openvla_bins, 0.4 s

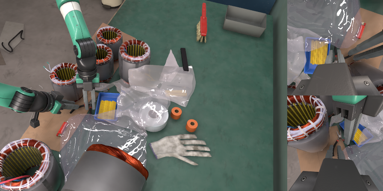R -272 38 957, 37 10 92, 76 54 -37, 14. L -209 42 960, -6 82 56, -99 5 -17, 14. Base. Camera 832, 6 -62 -78

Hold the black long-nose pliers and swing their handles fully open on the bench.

133 106 65 132 143 140 221 152 105 87 91 120 93 219 128 128 128
